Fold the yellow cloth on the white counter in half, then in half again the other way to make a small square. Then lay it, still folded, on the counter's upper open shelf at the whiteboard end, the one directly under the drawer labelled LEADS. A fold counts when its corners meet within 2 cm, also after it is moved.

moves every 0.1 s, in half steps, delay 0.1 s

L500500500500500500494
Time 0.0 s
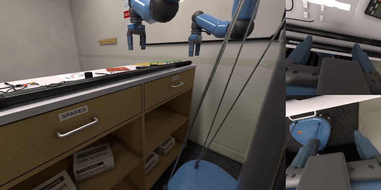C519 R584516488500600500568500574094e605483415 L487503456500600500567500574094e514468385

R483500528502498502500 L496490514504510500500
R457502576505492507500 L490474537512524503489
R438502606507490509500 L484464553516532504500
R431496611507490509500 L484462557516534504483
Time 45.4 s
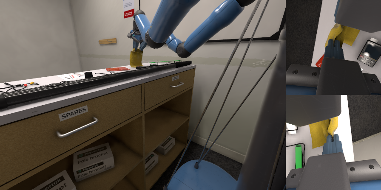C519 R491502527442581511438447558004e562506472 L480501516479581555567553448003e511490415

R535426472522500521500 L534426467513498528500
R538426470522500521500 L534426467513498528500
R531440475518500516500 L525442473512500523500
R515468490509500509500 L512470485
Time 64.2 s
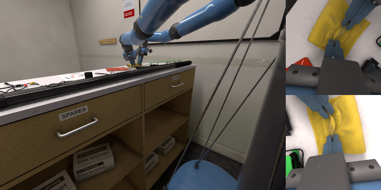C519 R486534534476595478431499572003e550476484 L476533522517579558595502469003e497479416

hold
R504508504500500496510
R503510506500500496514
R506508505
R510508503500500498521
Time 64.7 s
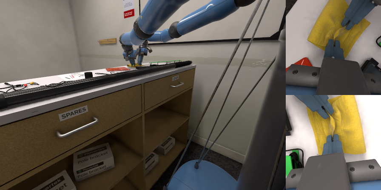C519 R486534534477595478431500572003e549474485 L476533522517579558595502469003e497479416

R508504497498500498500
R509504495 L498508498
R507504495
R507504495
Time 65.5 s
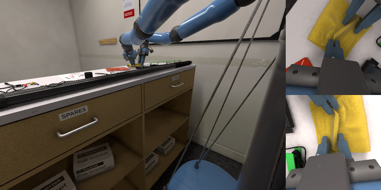C519 R489535533478595477431501572024e551480483 L476533522517580558595502469003e497479416

R498504500498500498500
R498504498496500496509
hold
R502504496498500498515
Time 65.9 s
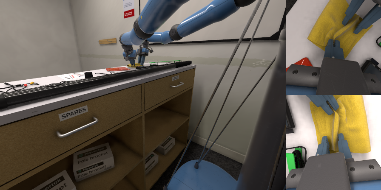C519 R489535533480595476431503572024e551478484 L476533522517580558595502469003e497479416

R505504494500500500500
R505504492
hold
hold
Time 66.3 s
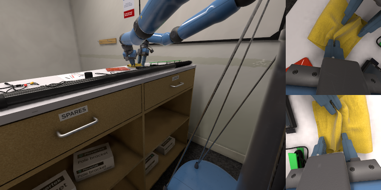C519 R490535532479595477431503572039e552482483 L476533522517580558595502469003e497479416

R500504498
hold
R500504500500500500508
R502500502504498504500
R504494502509494509525
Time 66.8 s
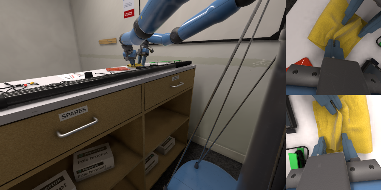C519 R490535532479595477431502572039e552483483 L475533522517580558595502469003e497479416

R504492502513490511500
R502494502513490513521
R502502502507492509500
R500510502504496504500
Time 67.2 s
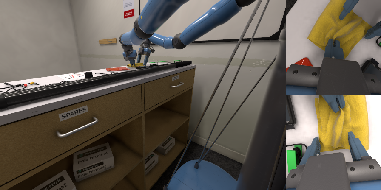C519 R491533532472595484427489567066e555492480 L475533522517580558595502469003e497479416

R500510502502500502500 L500504500
L502500502
L507500507
L511500511
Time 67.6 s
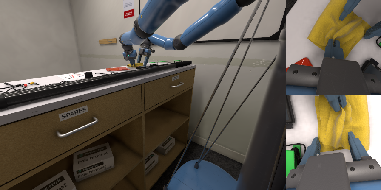C519 R491534532471594485426488567066e556494479 L476533523517580558595502469003e497478416

L509500509
R498504500 L506502505
L502504504
L502508502
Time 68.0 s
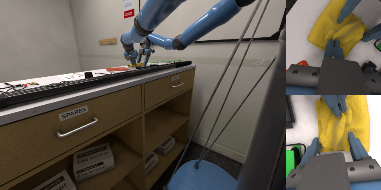C519 R491534532471594485426488567066e556493479 L477533524517580558595502469003e498475417

hold
hold
L500500502
hold
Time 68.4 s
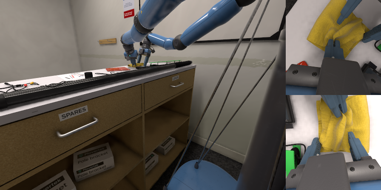C519 R491534532471594485426488567066e556493479 L477533524517580558595502469003e498473418

hold
L500502500
hold
L500502500500500500510
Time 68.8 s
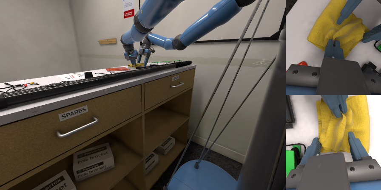C519 R491534532471594485426488567066e556493479 L477533525517580558595502469003e498472418

L500506500500500500507
L500508500
hold
L500502500500500498510
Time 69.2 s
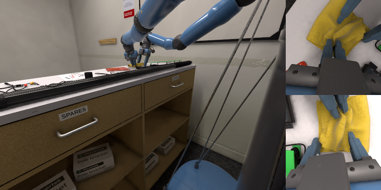C519 R491534532471594485426488567066e556493479 L477534524517580558595502469009e498473418

L504502498498500496500
L508502497498500496522
L511502495498500496500
R500504500500500500497 L511502495498500496515
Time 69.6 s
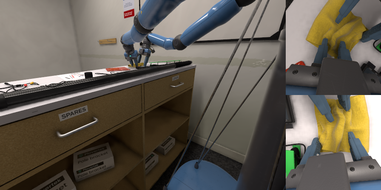C519 R491534532471594485426488567066e556493479 L478534524519580557595500469031e498473418

R500504500500500500490 L511502495498500496500
R498504502500500502490 L511502493498500498510
L511500493498500498500
R500502500500500500510 L511500493
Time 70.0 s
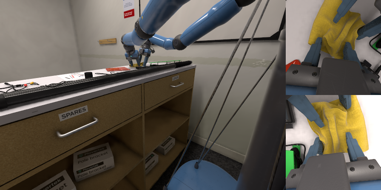C519 R491534532471594484426488567056e556493479 L480534523521580556595497469052e499479416

L506498497500500498503
L502494498500500500505
L494480495502500504500
L487462489503500508500
